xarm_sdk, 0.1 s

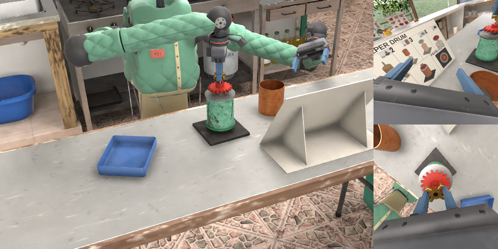R 683 121 240, 0 0 -100, 94 -34 0, 33. L 665 478 224, 80 -51 -30, -59 -68 -43, 110. Camera 2121 -262 919, -85 15 -51, 20 98 -5
right.set_servo_cartesian([683.2, 120.9, 239.6, 180.0, 0.2, 69.9])
right.set_gripper_position(256)
left.set_servo_cartesian([665.4, 478.4, 223.8, -125.1, -58.6, -91.5])
left.set_gripper_position(850)

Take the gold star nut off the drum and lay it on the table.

right.set_servo_cartesian([683.1, 120.7, 249.4, 179.9, 0.1, 69.9])
right.set_gripper_position(182)
left.set_servo_cartesian([665.2, 478.3, 223.8, -125.1, -58.7, -91.6])
